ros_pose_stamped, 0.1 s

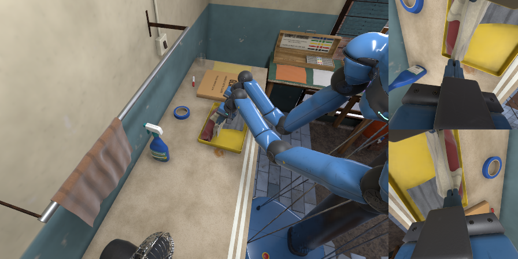R 522 -408 1014, 37 5 -93, 92 -11 37, 2. L 533 -278 1014, 37 -8 -93, -93 6 -37, 4. Base. Camera 455 525 1845, 18 -64 -75, -97 -26 -1
right_pose: {position: {x: 0.5223, y: -0.4083, z: 1.0136}, orientation: {x: 0.729, y: 0.657, z: 0.159, w: 0.109}}
right_gripper: {position: 0.0022}
left_pose: {position: {x: 0.5334, y: -0.2775, z: 1.0137}, orientation: {x: -0.667, y: 0.721, z: -0.156, w: 0.109}}
left_gripper: {position: 0.0042}
base: {forward: 0.0000, left: 0.0000, turn_left: 0.000}

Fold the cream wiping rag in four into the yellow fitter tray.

right_pose: {position: {x: 0.5215, y: -0.4114, z: 0.9993}, orientation: {x: 0.730, y: 0.658, z: 0.153, w: 0.102}}
right_gripper: {position: 0.0000}
left_pose: {position: {x: 0.5326, y: -0.2806, z: 0.9994}, orientation: {x: -0.668, y: 0.722, z: -0.150, w: 0.103}}
left_gripper: {position: 0.0000}
base: {forward: 0.0001, left: 0.0000, turn_left: 0.000}
